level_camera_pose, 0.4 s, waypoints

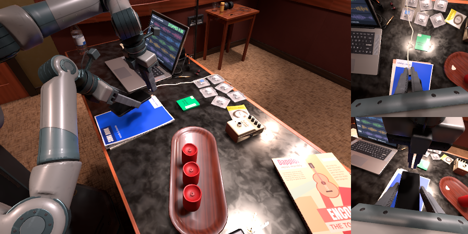R -178 439 544, 47 74 49, 72 0 -69, 73. L -102 438 619, 17 97 17, 72 0 -69, 10. Camera 560, -1 70 71, 100 2 0
R456610386547574549572500431073 L474609405517597517572500431010

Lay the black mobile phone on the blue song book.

R456610386547574549572500431063 L472610404517597517572499431000
